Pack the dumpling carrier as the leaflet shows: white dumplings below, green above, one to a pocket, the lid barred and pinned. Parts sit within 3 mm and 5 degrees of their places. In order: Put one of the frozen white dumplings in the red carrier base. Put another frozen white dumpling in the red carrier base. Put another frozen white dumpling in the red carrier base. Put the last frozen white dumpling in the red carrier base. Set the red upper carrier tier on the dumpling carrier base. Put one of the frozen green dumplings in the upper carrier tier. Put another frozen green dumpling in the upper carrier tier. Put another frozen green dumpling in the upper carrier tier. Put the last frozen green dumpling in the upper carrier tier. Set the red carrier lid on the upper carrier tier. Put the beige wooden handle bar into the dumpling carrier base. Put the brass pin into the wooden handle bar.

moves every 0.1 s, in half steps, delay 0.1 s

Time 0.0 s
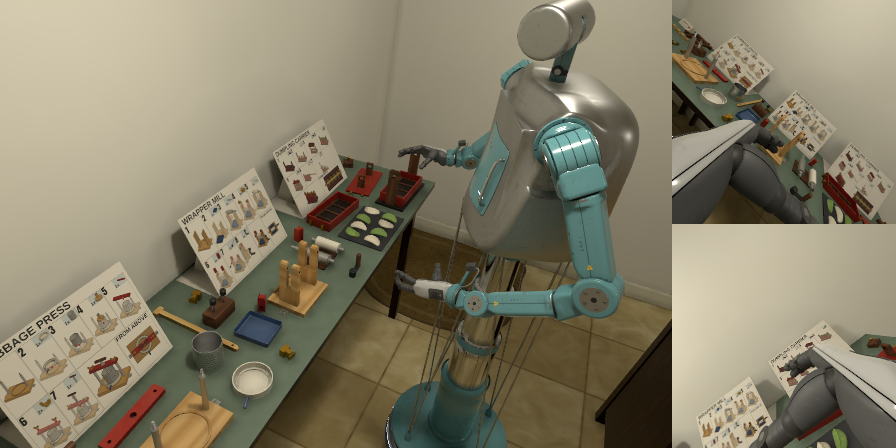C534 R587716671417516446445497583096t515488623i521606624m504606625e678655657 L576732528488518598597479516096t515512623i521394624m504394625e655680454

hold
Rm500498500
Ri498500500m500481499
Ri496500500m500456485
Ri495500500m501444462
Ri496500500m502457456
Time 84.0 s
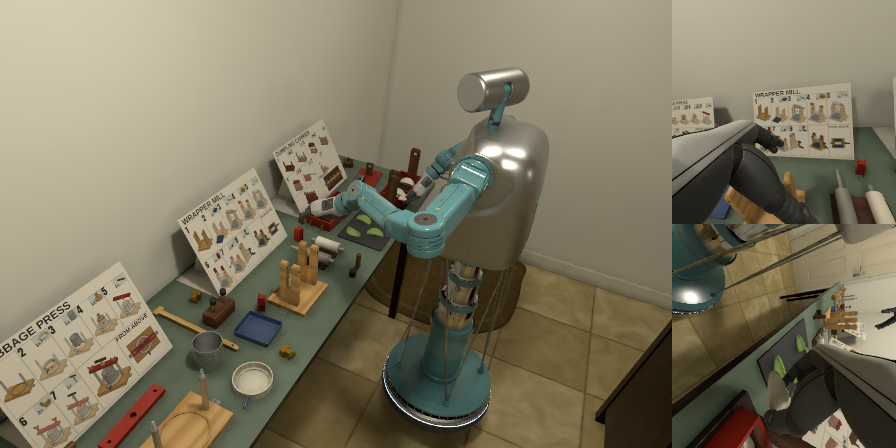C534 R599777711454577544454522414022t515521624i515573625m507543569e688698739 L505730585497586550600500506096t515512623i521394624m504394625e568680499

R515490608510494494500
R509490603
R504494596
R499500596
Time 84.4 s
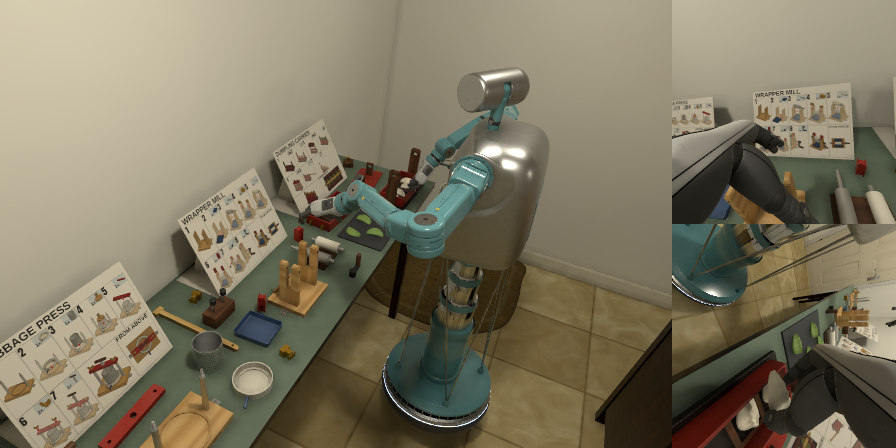C534 R602775733455576547458528414022t515521624i515573625m507543569e688687742 L505730585497586550600500506096t515512623i521394624m504394625e568680499

R498508597
R496512583502500501500
R499516560
R501516534
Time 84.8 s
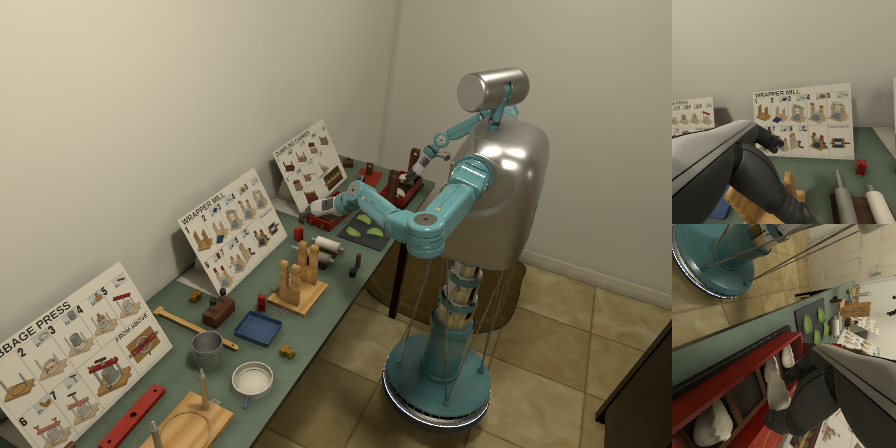C534 R601777752455576547458528414022t515521624i515573625m507543569e687689742 L505730585497586550600500506096t515512623i521394624m504394625e568680499

R500508513
R501502503
hold
hold
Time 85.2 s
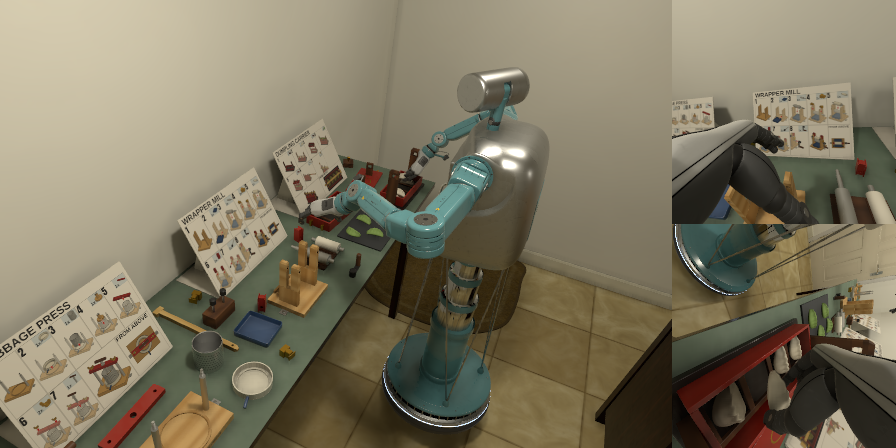C534 R602778755455576547458528414022t515521624i515573625m507543569e687690742 L505730585497586550600500506096t515512623i521394624m504394625e568680499

R501510498
R503528499500498500500
R503538499
R500540500
R500532500
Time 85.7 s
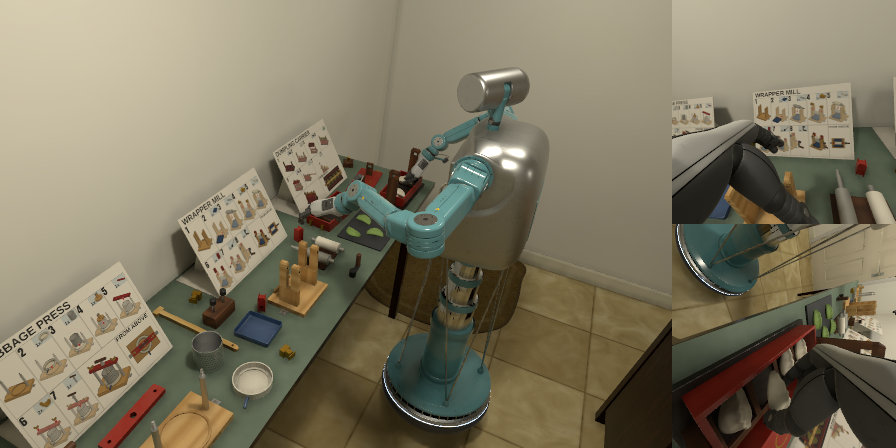C534 R602783755454576547459528414022t515521624i515573625m507543569e686694741 L505730585497586550600500506096t515512623i521394624m504394625e568680499

R500524500m500501499
R500516500t500502500i500498500m500500499
Rt500499500i500501500m500500501
R503500499496500500500m500499501
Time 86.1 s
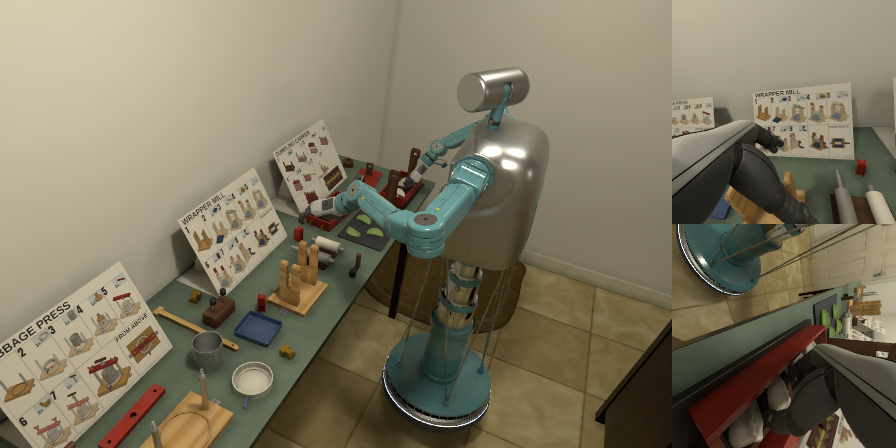C534 R602788755454576547459528414022t515521624i515573625m507544569e685698740 L505730585497586550600500506096t515512623i521394624m504394625e568680499

R503498499491502504500t500499500i500501500
R500498500485504508500i500501500
R500496500479506510500t500499500m500500502
R501496498473504513500m500500503
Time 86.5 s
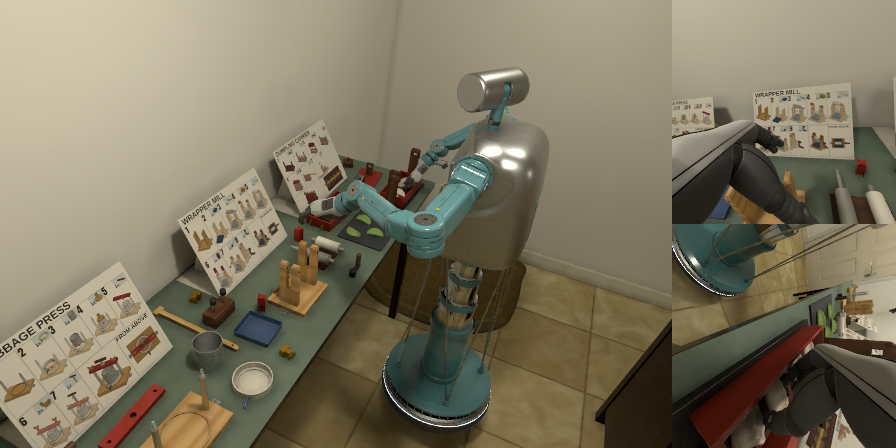C534 R602788754452577541456520412024t514520624i515574625m507543570e686700740 L505730585497586550600500506096t515512623i521394624m504394625e568680499

R499496497470504514500m500501504e511536483
R496496494472504515500t501499500
R495498493475502514500e506544479
R495498493480500513500e500542482
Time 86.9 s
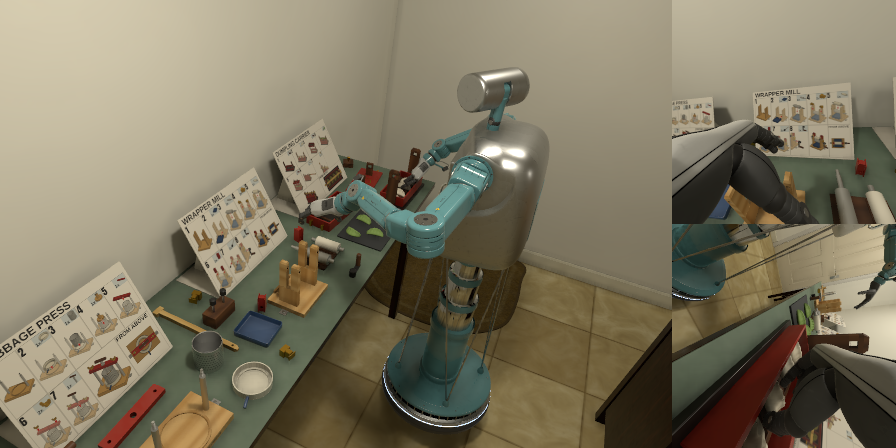C534 R602787753445579527453497412025t515519624i515575625m507544573e688708736 L505730585497586550600500506096t515512623i521394624m504394625e568680499

R496500494485500508500e498532486
hold
R498500499497500501500
hold
